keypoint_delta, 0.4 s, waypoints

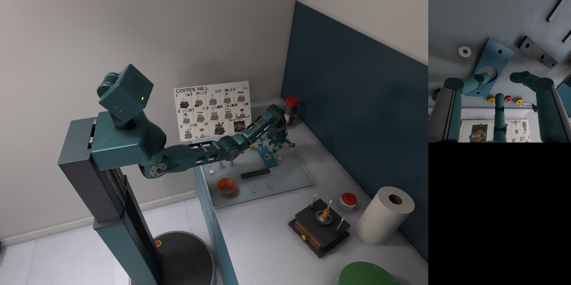R 229 933 917, -34 94 -9, -91 -35 -22, 44, tips 0 -30 153, 26 15 152, -26 15 152. Base. Camera 991, -3 68 73, 100 4 0

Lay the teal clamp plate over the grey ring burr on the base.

R526509518554501515540525508i500500500m500500500 B500500500
